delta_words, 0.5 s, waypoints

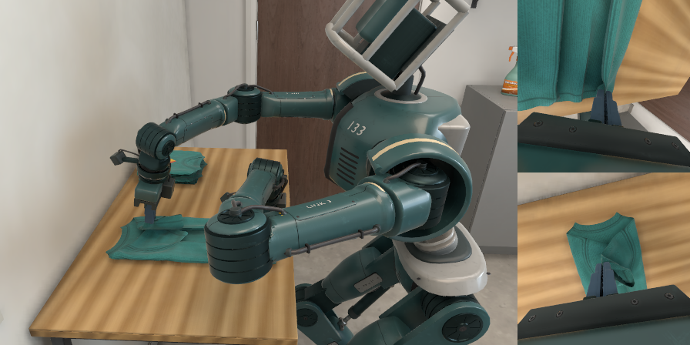R -243 531 803, -19 97 15, 7 -14 99, 2. L 24 570 849, 3 87 49, 4 -50 87, 2. Base. Camera 1373, 1 46 89, 100 -1 0

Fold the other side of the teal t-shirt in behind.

R left 1 down 40 near 23 tipaway 4 cw 1 tipleft 2 close 2 L down 12 near 10 tipaway 9 close 2
